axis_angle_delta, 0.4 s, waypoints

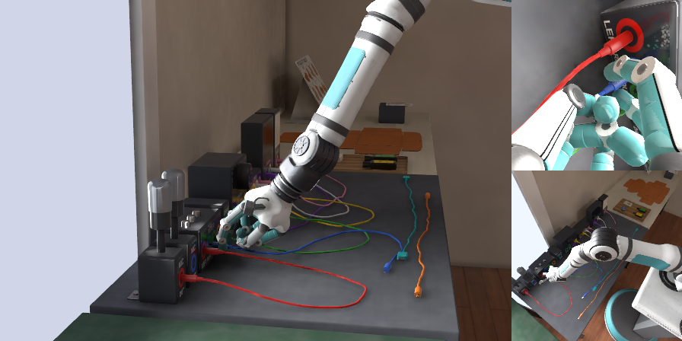R 729 267 33, 62 -1 -79, 22 -96 19, 27, tips 0 17 120, 25 -8 147, 15 21 147, 17 -13 99, 23 8 77. Base. Camera 407 1730 519, 18 -96 -21, -98 -19 0

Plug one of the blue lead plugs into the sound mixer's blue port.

position: 0.0 0.0 0.0; rotation: 0.03 -0.80 0.59 0.8; gripper: 2.6; thumb: 0.0 1.0 -1.9; index: -1.4 0.4 0.0; middle: -0.8 -1.2 0.0; ring: -0.5 -0.4 -0.5; little: -0.2 -0.1 1.6
base: 0.0 0.0 0.0
